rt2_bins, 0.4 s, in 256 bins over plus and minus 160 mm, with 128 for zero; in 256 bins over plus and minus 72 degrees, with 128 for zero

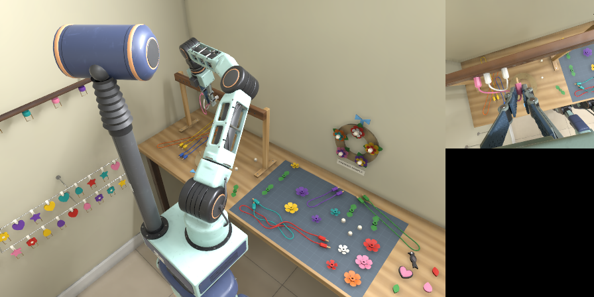R 473 448 357, 27 2 -96, 0 -100 -2, 14. Base. Camera -325 -507 1123, 51 57 -65, 71 -70 -7

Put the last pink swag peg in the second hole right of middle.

0 140 128 121 128 127 129 255 128 128 128
